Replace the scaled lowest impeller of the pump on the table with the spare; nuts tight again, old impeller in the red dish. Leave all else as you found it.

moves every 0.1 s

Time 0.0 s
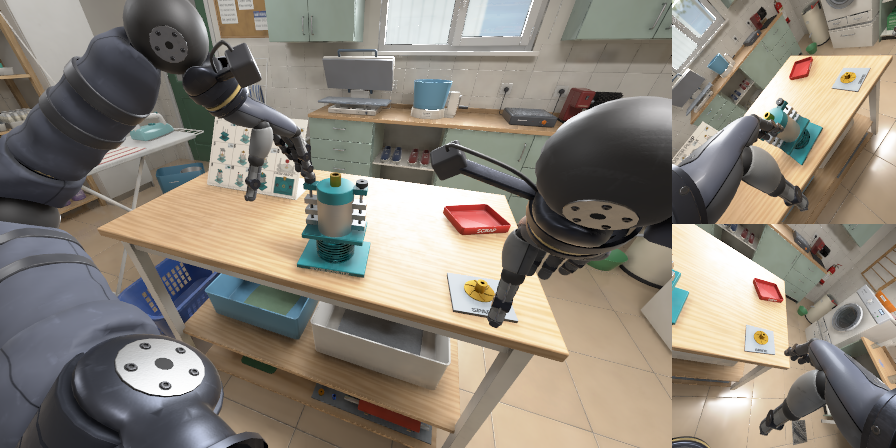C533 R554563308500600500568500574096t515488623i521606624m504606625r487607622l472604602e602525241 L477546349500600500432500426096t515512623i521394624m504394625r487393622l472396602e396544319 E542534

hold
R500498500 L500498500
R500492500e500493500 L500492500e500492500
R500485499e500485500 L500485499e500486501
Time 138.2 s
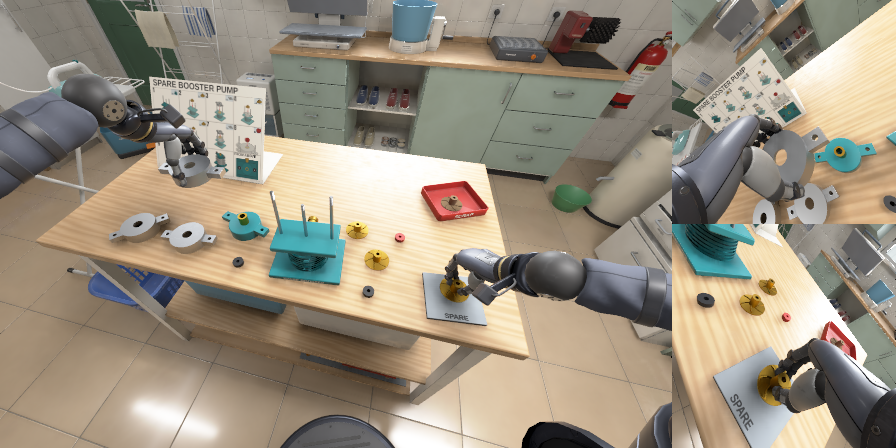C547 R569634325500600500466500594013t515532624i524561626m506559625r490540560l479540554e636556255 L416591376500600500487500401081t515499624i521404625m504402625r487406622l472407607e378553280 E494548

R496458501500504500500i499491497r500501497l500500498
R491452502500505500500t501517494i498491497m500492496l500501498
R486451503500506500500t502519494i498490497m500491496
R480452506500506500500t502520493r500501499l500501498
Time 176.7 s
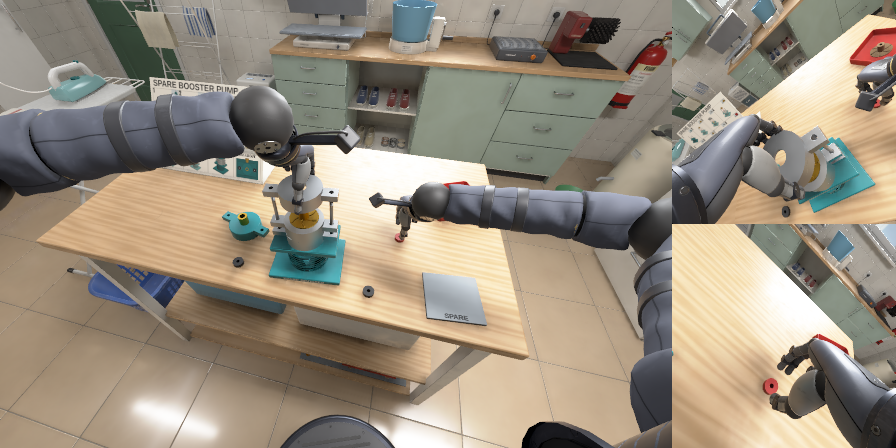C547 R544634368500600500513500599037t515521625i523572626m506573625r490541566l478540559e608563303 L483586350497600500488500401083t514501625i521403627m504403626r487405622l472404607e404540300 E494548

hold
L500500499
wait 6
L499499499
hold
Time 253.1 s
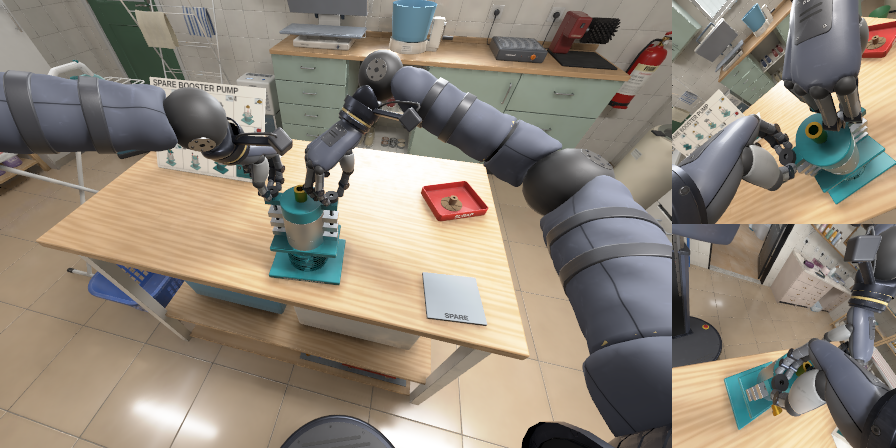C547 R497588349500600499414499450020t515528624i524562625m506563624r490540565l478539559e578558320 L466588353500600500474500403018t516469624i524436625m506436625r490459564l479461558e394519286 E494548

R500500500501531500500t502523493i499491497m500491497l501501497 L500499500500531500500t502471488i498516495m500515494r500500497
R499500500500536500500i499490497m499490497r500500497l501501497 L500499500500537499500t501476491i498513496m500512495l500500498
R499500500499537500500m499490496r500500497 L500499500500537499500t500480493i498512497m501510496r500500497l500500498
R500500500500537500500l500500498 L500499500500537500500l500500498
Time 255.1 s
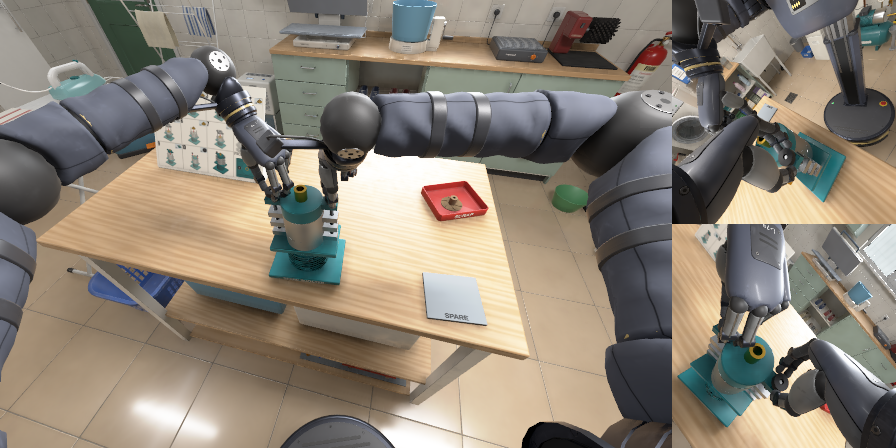C547 R497588349501600499477501597028t516525625i524567625m507568625r490542557l478542551e583540317 L466588353499600500415499552027t514474624i525432625m505432625r490458556l478458551e407544303 E494548

R500499499501448502500t499498500r500499503l501497504e535513487 L500499499500449499500m501497500r500501505l501503504e454492471
R501499500501451502500r500499506l501499505 L500499500500452499500t501501500i499500500l501501505
R501499500500453501500 L500500500500453499500r500500502
R500499501500454501500r500499505l500500503 L500500500501454499500r500500502l500500503e478474476
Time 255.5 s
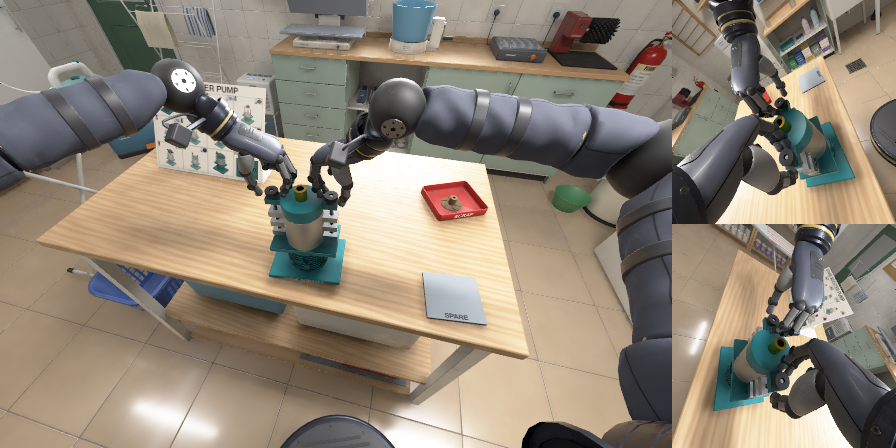C547 R497588349501600499418501557033t515522624i523571625m507570625r490541563l479539557e594545313 L466588353499600499402499482033t515477624i524429625m506429625r490459562l479460556e391540292 E494548

R499499501500457502500t500506500i500495500m500496500l500500503 L500499500501457499500t500495500i500504500m500505500r500500505l500501503e489461479
R499499500500461502500r500500502e490525507 L500499499501461500500
R500499500500463501500i500495500m500496500e482532509 L500500499500464500500i500504500m500505500e501479492
R501500501500464501500t500500499i500495500m500496500 L500500500500465500500t500496500i500504500m500505500e512464492
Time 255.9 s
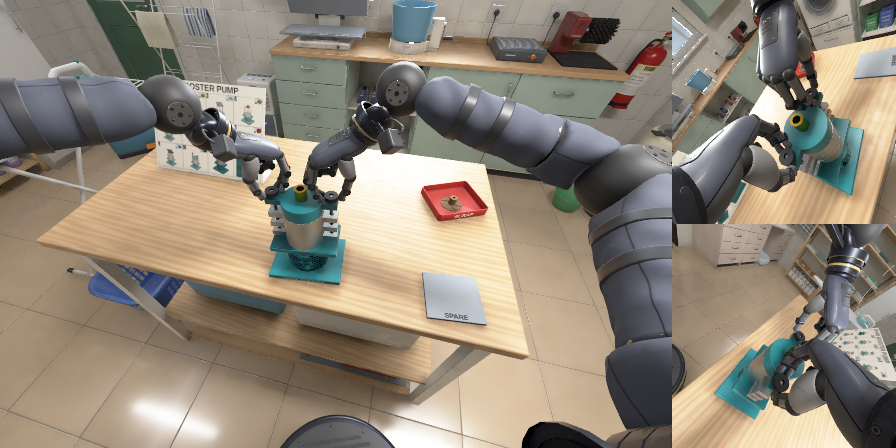C547 R497587349500600500400500500025t515527625i523566625m507567625r490540566l479539559e589555316 L466588353500600500429499430025t515473624i524433625m506433625r490460566l478461559e388526286 E494548

R499501501500465500500t500499500i500495500m500498500 L499500500500464500500t500496500i500504500m500505500e519460495
R500500500501465500500i500495500m500501500 L500499499500464500500t500501500i500504500m500501500e514481501
R501499499501470500500t501510498i500496499m500497499r500500499l500500499 L500500499500469500500t501490497i499505498m500505497r500500499e507501507
R500500500500483500500t502523493i499491496m499490496r500500497l500500497 L499500500501483500500t502479493i498510497m499512495r500500497l501499498
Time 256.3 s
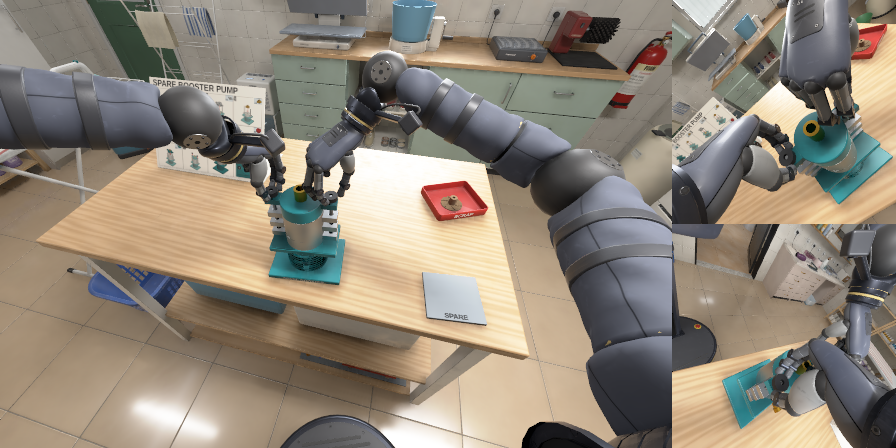C547 R497587349499600500413499452022t515527624i524563626m507566625r490540566l478539559e579558320 L466588353500600500472500404022t515472624i524436626m507434626r490460566l478461559e394517286 E494548

R499500500500501500500t503529490i498487495m499487495l501500497 L499500500500500500500t503469487i497515494m499517492l501499497e495508501
R499500500500520499500t501521493i498490496m499491496r500500497 L499499500500519500500t503470488m499515493r500500497
R499500500500532499500t501522492i498490496m500491496r500500497l501501498 L499499500500532500500i498515495m500516493r500500497l501500498
R499500500500536500500m500490496l501500498 L499499500500536499500t502471488r500500497l501500498
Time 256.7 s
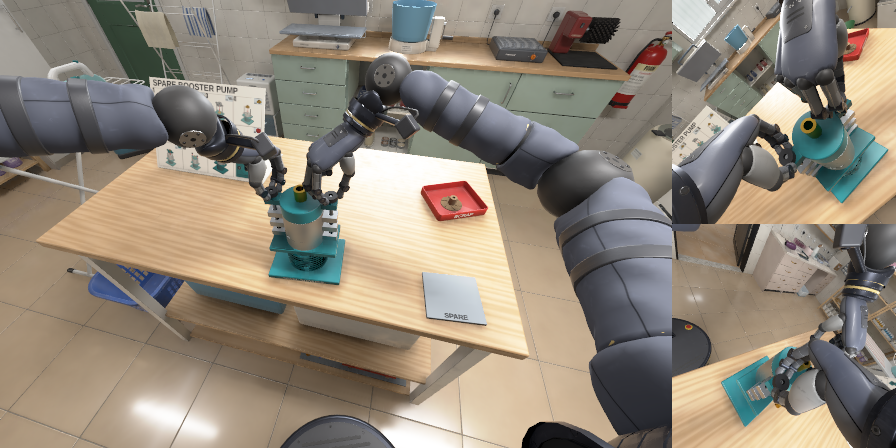C547 R497588349500600500406500465018t516530624i524562625m506564624r490540563l479540557e583557318 L466588353500600500458500409018t516469624i523436625m506436625r490460563l479460557e390522285 E494548

R499499500500537501500r500500497l500500498 L499499500500537499500r500500497l500500498e490521501
R499499500500536500500t501521493r500500497l500500498 L500499500500537499500
R500499500500537500500 L500499500500537500500t501471488r500500497l500500498
R500500501500540500500t501523492i498489497m499489496r500501497l500501498 L499499500500540499500
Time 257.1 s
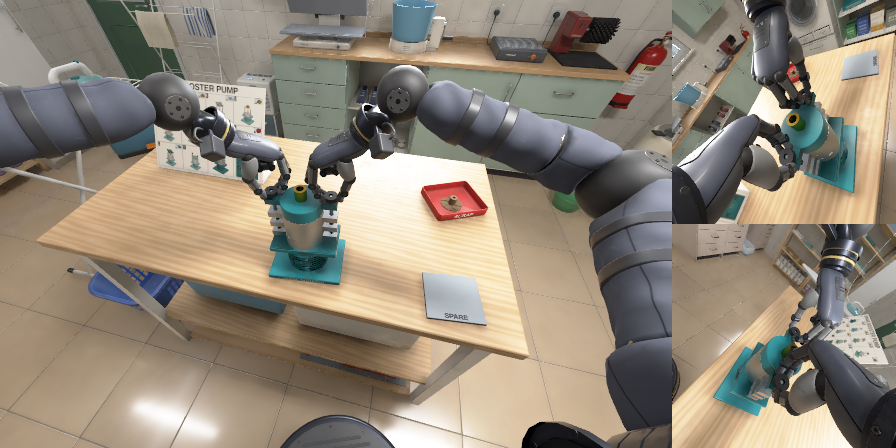C547 R497588349500600500402500519018t515530624i524562625m507564624r490540560l479540554e592554314 L466588353500600500417500444018t516469624i525437625m507436625r490460560l479460554e388533288 E494548

R500500501500543500500t502525490i498488496m499488495l500501498e505482497 L500499499500543499500r500499497l500499498e513524518
R500500501500545500500t502528488i498486495m499487494 L500499499500546500500
R500500501500547500500m499486494r500501499l500501499 L500500500499548500500
R501500501500550500500t502528489l500501499 L500500500499549500500r500499499l500499499e539510527
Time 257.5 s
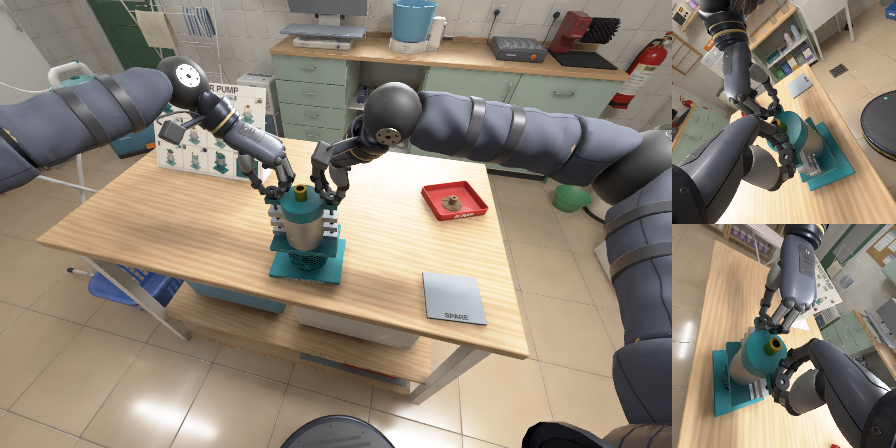C547 R497588349500600500440500580018t515530623i524562625m506564624r490541557l478541552e591548315 L466588353500600500401500516018t515469624i524437625m507435626r490459557l478459552e397543297 E494548

R501500501500553500500m500486494r500501499 L500499499500552500500
R501500500500555500500e456485514 L500500499500555500500
R501500500500556500500e451484513 L500500499500556500500i497514495r499499499e557499521
R501499499500545499500r499501499e457483508 L500499499500545501500
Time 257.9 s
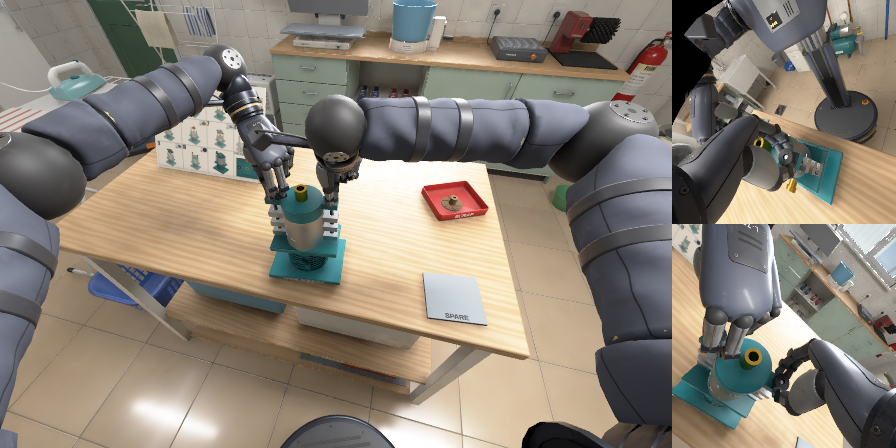C547 R497588349499600500517500598018t515530624i524562625m507564624r490542556l478542551e574542320 L466588353501600500443501582018t515469624i524437625m507435626r490458556l478459551e419544307 E494548

R501499499500523499500 L500499499500523501500
hold
R501499499500501500500
L500499499500500501500
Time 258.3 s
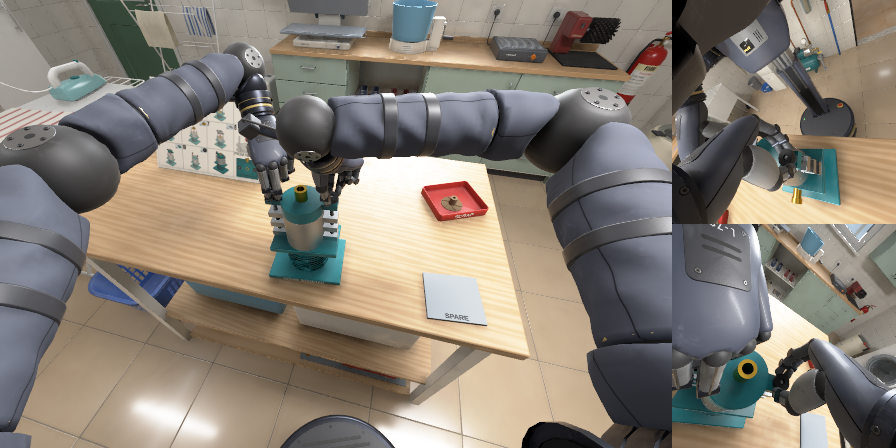C547 R497588349500600500538500593018t515530624i524561625m507564624r490543556l478542551e568539321 L466588353501600500461501592018t515469624i524437625m507435625r490457556l478459551e425544309 E494548

hold
hold
Rt501516495i498493498m499492497e503492498 Lt501483495i499508498m499510497
R502499499499495500500t500502500i500499500m500499500 L500499499500496500500t500498500i500501500m500501500
